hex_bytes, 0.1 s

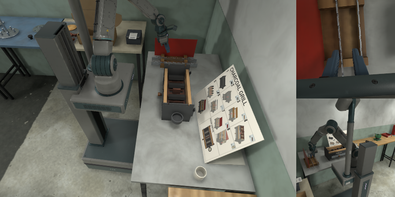R 136 738 1051, 35 94 -3, -9 0 -100, 24. Base. Camera 857, 0 77 64, 100 0 0

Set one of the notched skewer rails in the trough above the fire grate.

85C7DC8CC82583C80EC77800800800
